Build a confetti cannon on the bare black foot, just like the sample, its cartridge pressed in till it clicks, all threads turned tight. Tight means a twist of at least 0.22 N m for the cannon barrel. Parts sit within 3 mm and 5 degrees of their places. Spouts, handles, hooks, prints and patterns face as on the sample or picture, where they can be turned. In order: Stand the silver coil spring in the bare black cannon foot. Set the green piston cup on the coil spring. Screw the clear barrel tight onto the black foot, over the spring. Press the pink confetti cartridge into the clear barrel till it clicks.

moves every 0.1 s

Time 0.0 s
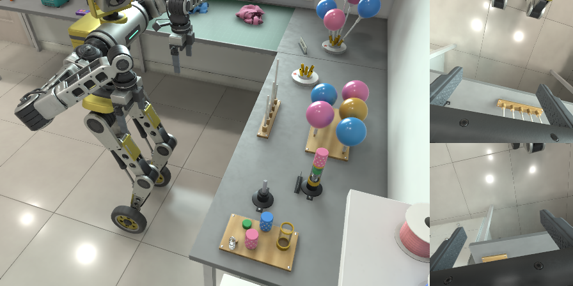C544 R436684462500600500530500595110e373659442 L471675532500600500530500595110e490633600

hold
B501500498
B504500492
B508500483
B512500475
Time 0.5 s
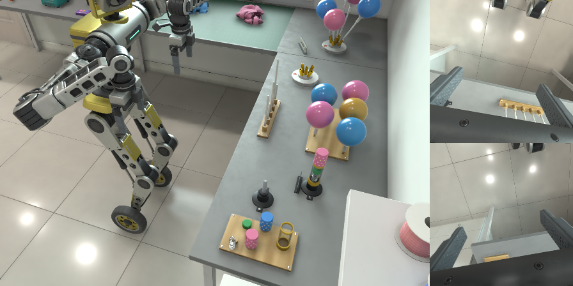C544 R434684460500600500532500595110e372659442 L472675529500600500532500595110e492633598

B515499467
B519499459
R499500499 L500500499 B523499451
B526499444
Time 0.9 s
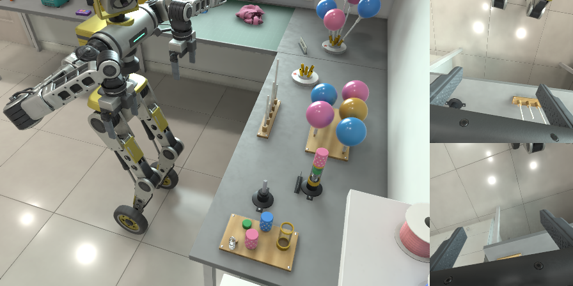C544 R428684454500600500543500590110e364659443 L474675518500600500543500590110e502633583

B529499438
L499500499 B531498433
B533498429
B535497424
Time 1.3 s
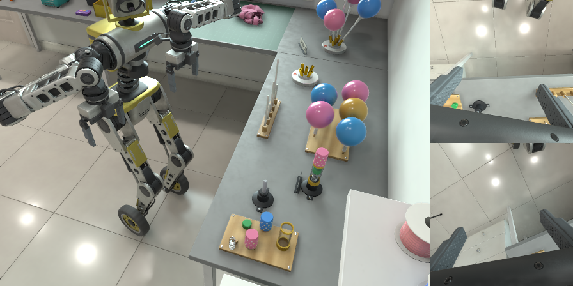C544 R417684444500600500560500580110e352659446 L474675498500600500560500580110e514633557

R499500500 B537497421
B538497418
B539497416
B539497415
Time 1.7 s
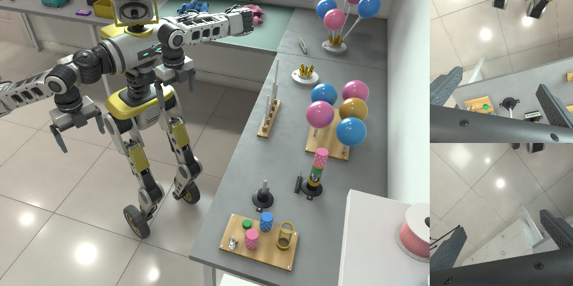C544 R400683436500600500577500563110e337659454 L469675475500600500577500563110e522633522

B539497416
B538497417
B538497419
B537497421
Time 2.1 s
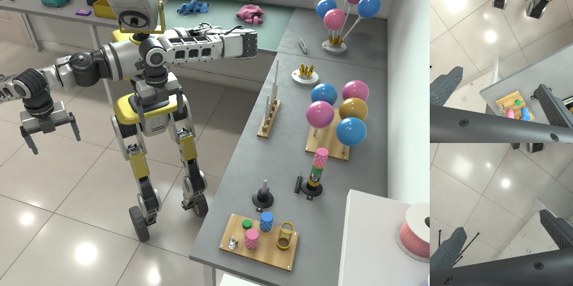C544 R382683432500600500591500543110e325659465 L458675453500600500591500542110e521633486

B535498425
B532498429
L500500501 B530498434
B528498439
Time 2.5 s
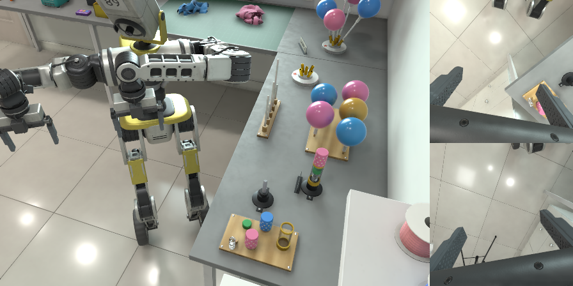C544 R366683433500600500597500522110e318659477 L444675437500600500598500522110e513633455

B525499446
R501500500 B522499453
B519499460
B515500468
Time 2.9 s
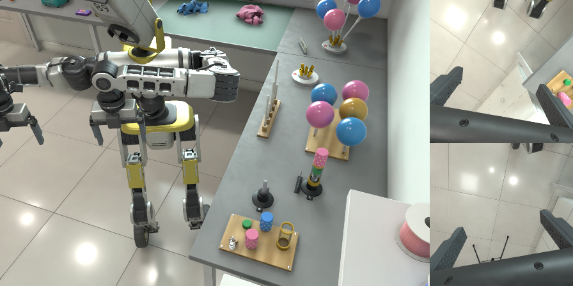C544 R356684435500600500600500509110e314659485 L435675428500600500600500509110e504633436

L501500500 B511500476
R501500500 B507500485
B503500493
hold
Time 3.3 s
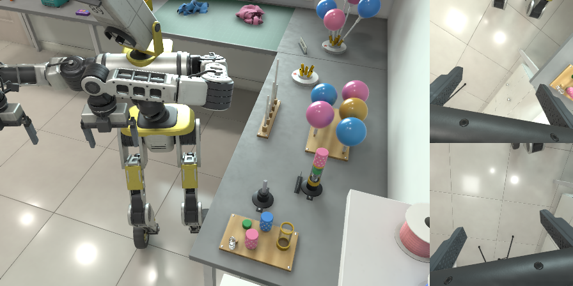C544 R352684436500600500600500503110e313659488 L430675425500600500600500503110e501633429

hold
hold
hold
L505490498500495500500
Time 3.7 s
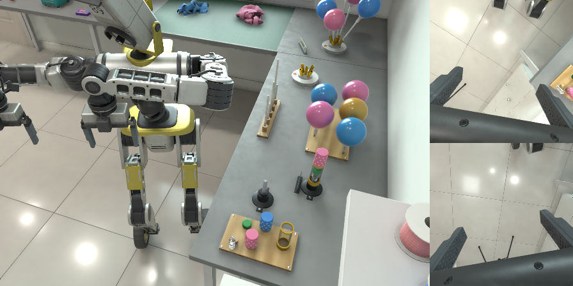C544 R352684436500600500600500503110e313659488 L430675425500600500600500503110e501633429

L511480496500490500493
L524477490500486500500
L535480486500483500494e530482512
L542484483500481500500e536483515
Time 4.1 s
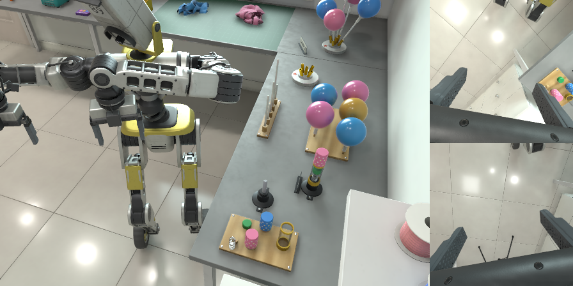C544 R352684436500600500600500503110e313659488 L439667421500600500598500522099e509628432

L544488482500480500495
L545493482500480500500
L546496481500481500496
L546498482500481499500
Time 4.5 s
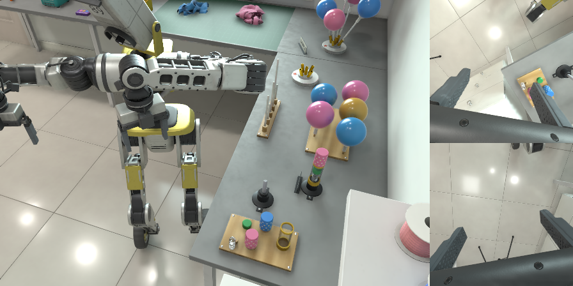C544 R352684436500600500600500503110e313659488 L456663414499600500589501546090e524627437

L545499482500481499495e529500514
L545500481500481500500e527499516
L545501481500481500496e525503514
L545505482500480500500e523507512
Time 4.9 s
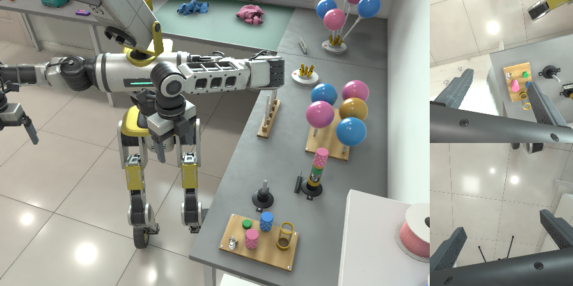C544 R352684436500600500600500503110e313659488 L478663405499600500570501572081e536628443

L544509482500480499495
L543515483500481499500
L541520484500481500496
L538526484500481500500
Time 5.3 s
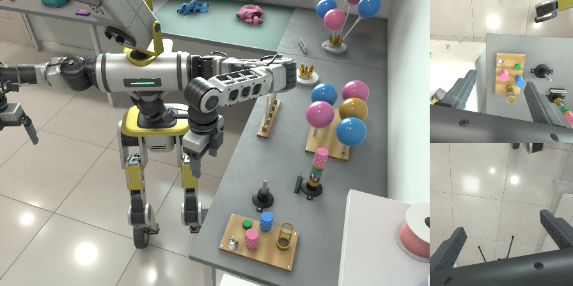C544 R352684436500600500600500503110e313659488 L496669398499600500546500589072e545633447

L535531486500481499495
L529536488500481499500
L524540490500480500496
L519544492499481500500e510515504
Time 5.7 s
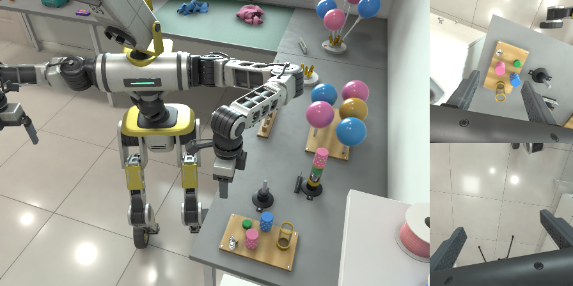C544 R352684436500600500600500503110e313659488 L508682393500600501523499597063e551641450

L515546494499481500496
L511547496500481500500
L507548498500481500495
L504548499500481500500
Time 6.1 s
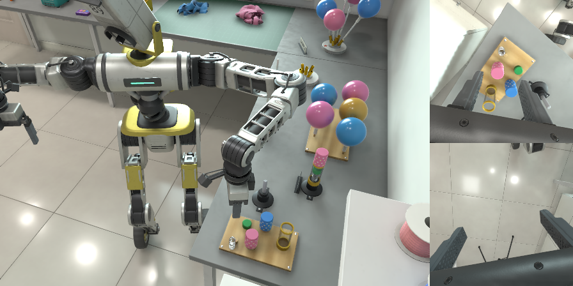C544 R352684436500600500600500503110e313659488 L514704390500600500490500600054e554648450

L502548499500481500496
L500549499500480499500
L500549500499480499495e497515494
L500548500499481500500e497514495
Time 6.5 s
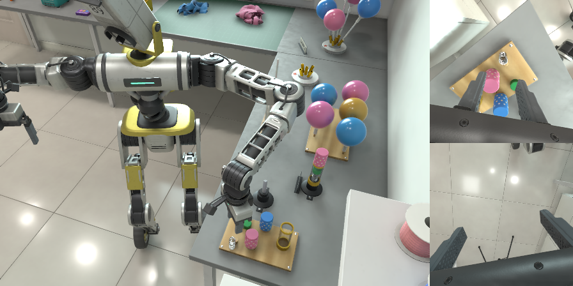C544 R352684436500600500600500503110e313659488 L514726390501600500462500592045e554655448

L500545500500482500500
L500536500500486500500
L500525500499490500500
L500513500
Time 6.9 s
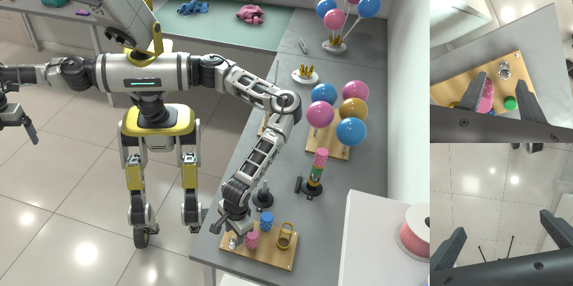C544 R352684436500600500600500503110e313660488 L514741390500600500443500582045e552661446

L500504500
L500500500500500500500
hold
L500501500
L498508501
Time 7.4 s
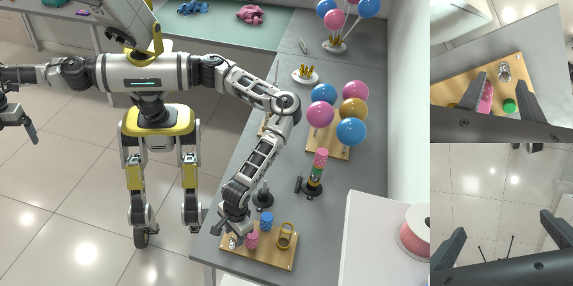C544 R352684436500600500600500503110e313660488 L515742390500600500442500582045e552662446

L496516502
L497519502
L498517501
L499512501
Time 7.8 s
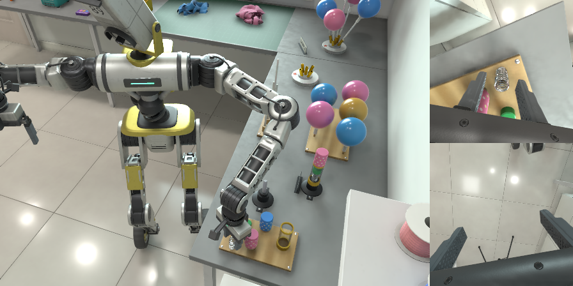C544 R352684436500600500600500503110e313660488 L513750391500600500442500582045e551665445

L500506500
L500502500
hold
L500500500500500501473
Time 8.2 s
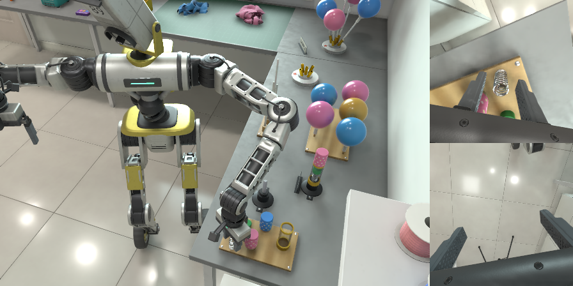C544 R352684436500600500600500503110e313660488 L513751391500600500442500582045e550666445

hold
L500501500
hold
hold
L500501500500500500497
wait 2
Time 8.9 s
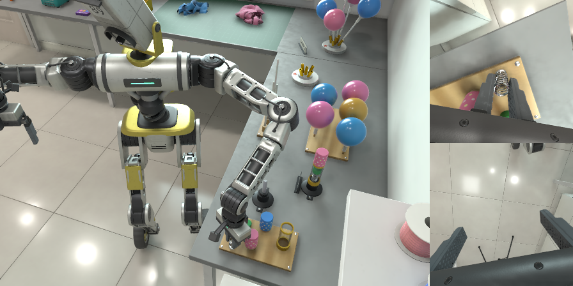C544 R352684436500600500600500503110e313660488 L513751391500600500442500582020e550666445

L500489500500498500500
L501476501500495500500
L502461503500490500500
L505452508500485500500e511477512
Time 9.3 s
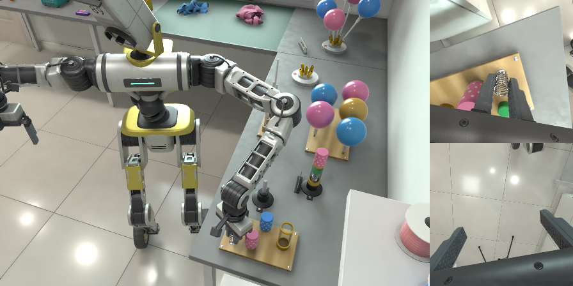C544 R352684436500600500600500503110e313660488 L514742391500600500436500577020e553662447

L510450516500482500500
L515454525500481500500
L520465534501481500500
L524474540501481500500
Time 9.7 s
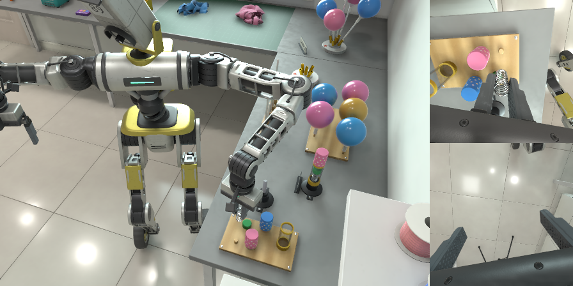C544 R352684436500600500600500503110e313659489 L520723401500600499418500557020e561654459

L527485545501481500500
L529493548501481500500
L529499548501481500500
L529502548500481500500
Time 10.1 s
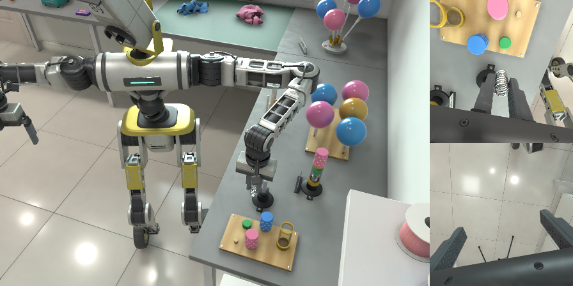C544 R352684436500600500600500503110e313659489 L530719418499600500406499535020e571658481

L527505546500482499500
L524508541501484499500e501518552
L518510529501487500500e499515537
L511511517501491500500
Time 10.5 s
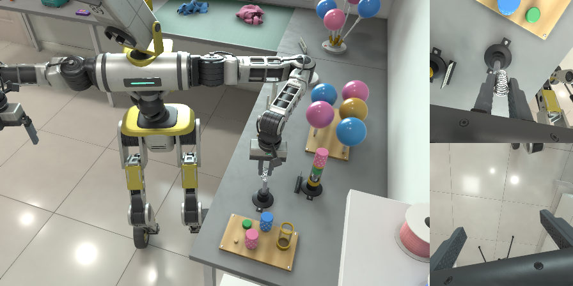C544 R352684436500600500600500503110e313660488 L542722438500600500400500508020e573665503

L504507508
L501503503
hold
hold
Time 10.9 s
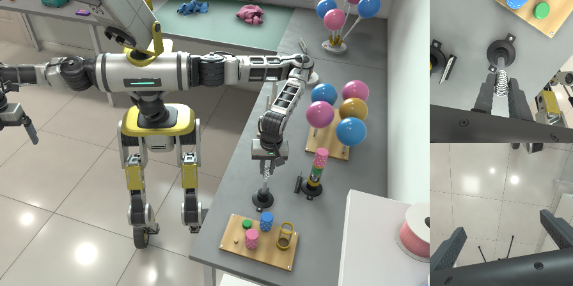C544 R352684436500600500600500503110e313659488 L543723440500600500400500504020e572665506

L500506499
L501512498
L501515498
L500517499
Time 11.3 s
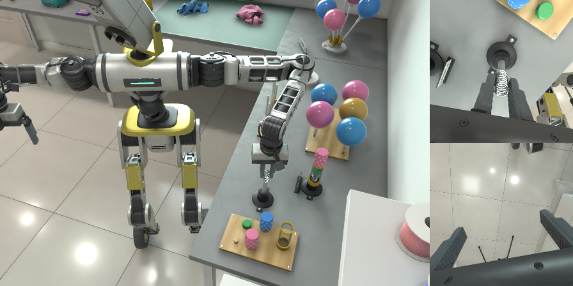C544 R352684436500600500600500503110e313659488 L543728439500600500400500505020e572665505

L499523500
L500529500
L500526500
L500519500
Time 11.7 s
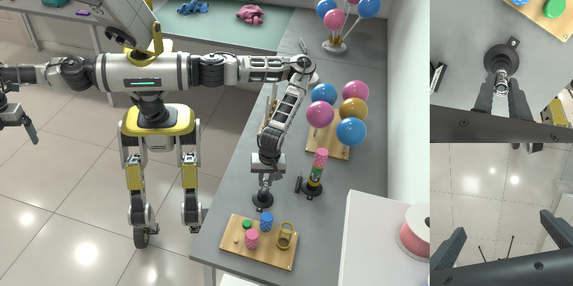C544 R352684436500600500600500503110e313659488 L543739439500600501400500505020e573665502

L500512500
L500507500499500500525
L500503500
hold
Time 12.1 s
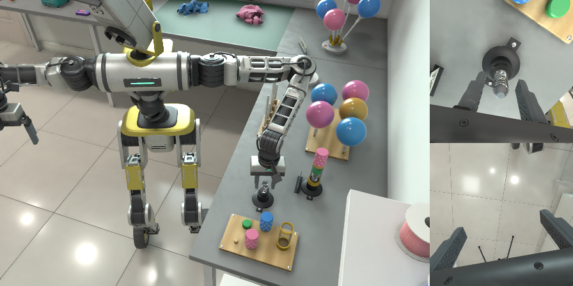C544 R352684436500600500600500503110e313659488 L543742439500600500400500505045e573664501

hold
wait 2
L500489500500498500500
L499477499500496500503
L496465493500491500500
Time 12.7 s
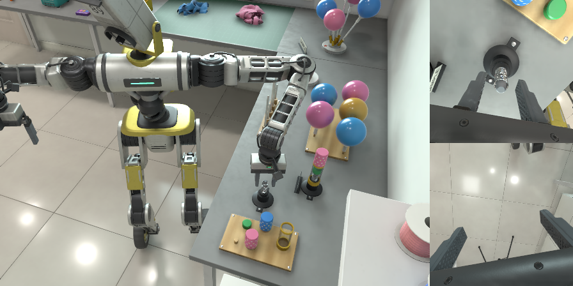C544 R352684436500600500600500503110e313659488 L543737439500600500400500502047e573665503

L492459485501487500500
L485464473501485500500
L479477463500485500503
L475493457500485500500e493483446
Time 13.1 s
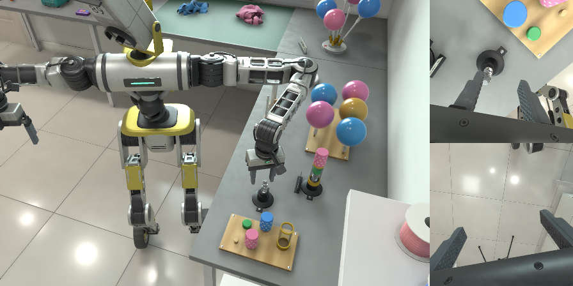C544 R352684436500600500600500503110e313659488 L537723429500600500402500481051e573661491

L475508457500485500500e489483445
L480524464500485500500
L485538472500485500503
L490546483499485500500
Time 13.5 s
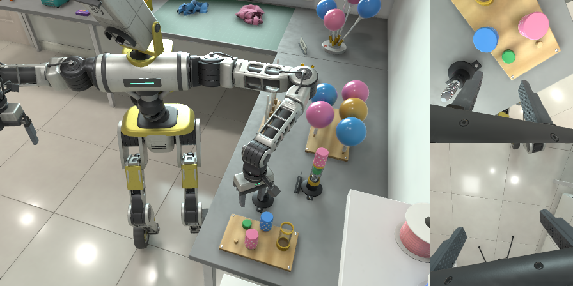C544 R352684436500600500600500503110e313660488 L529729414500600501407500463054e567657470

L495546491499486500500
L498537497499490500500
L499525499500493500500
L500512500
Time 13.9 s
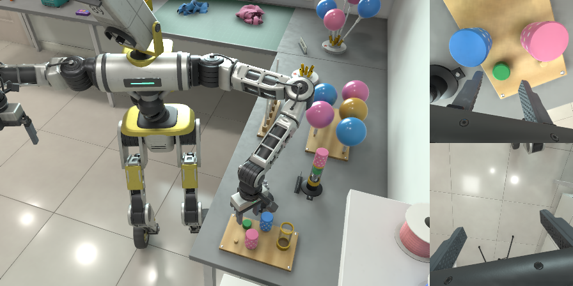C544 R352684436500600500600500503110e313660488 L526747411500600500416500446054e564662464

hold
hold
hold
L500500500
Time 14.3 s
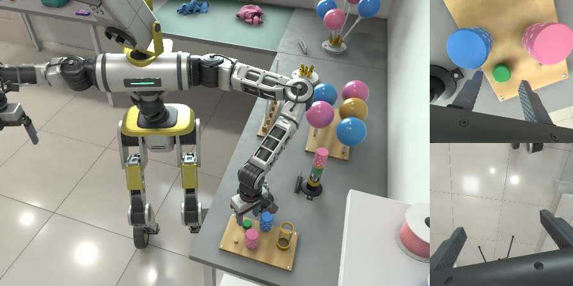C544 R352684436500600500600500503110e313660488 L526748411500600500416500445054e564662463

L500505500
L500513500499500500500
L500517500
L500517500
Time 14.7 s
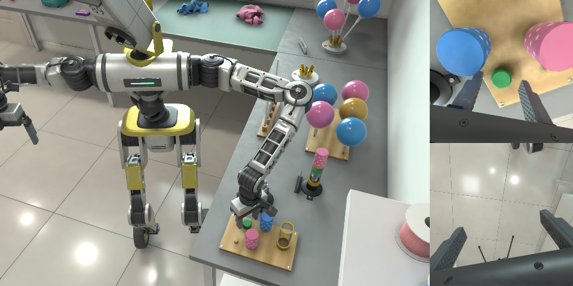C544 R352684436500600500600500503110e313660488 L526753410500600500416500445054e564664462

L500513500
L500508500
L501504499
hold
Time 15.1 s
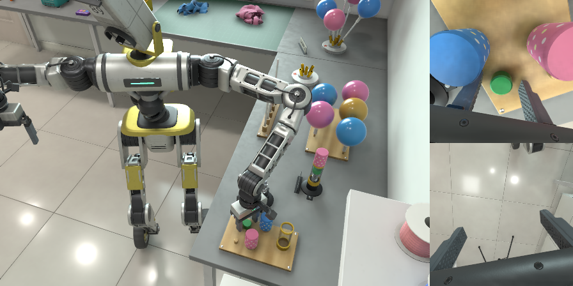C544 R352684436500600500600500503110e313660488 L527757410500600500416500445054e563665461

L500500500
L499499500500500500473
L500500500
hold
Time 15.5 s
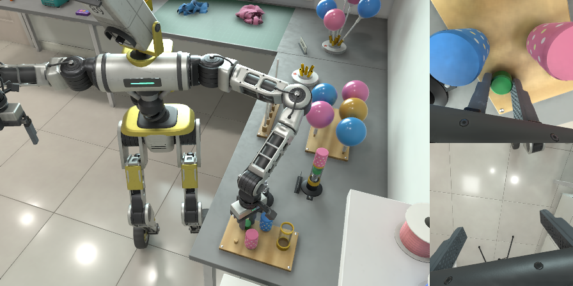C544 R352684436500600500600500503110e313660488 L526756410500600500416500445030e563665461

hold
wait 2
L500489501500499500500e501493501
L500476501500498500500
L501461502500497500500
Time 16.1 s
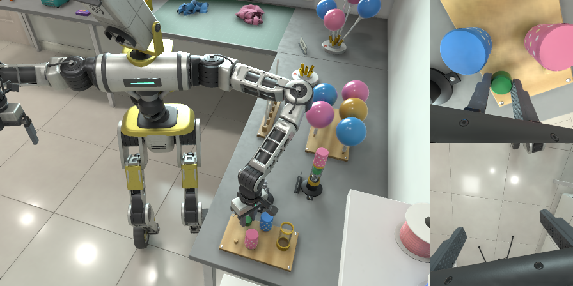C544 R352684436500600500600500503110e313659488 L526750411500600500418500443030e564663463

L504452507500495500500
L508449514500494500500
L513454523501494500500
L519468534501494500500
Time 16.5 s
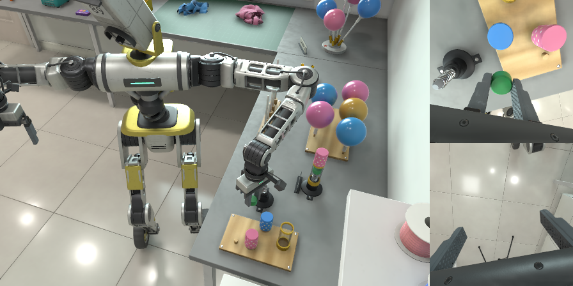C544 R352684436500600500600500503110e313659488 L530731416500600499422500438030e569658475

L524482542500493500500
L525494545500494500500
L523501542501495500500
L517506531501496500500
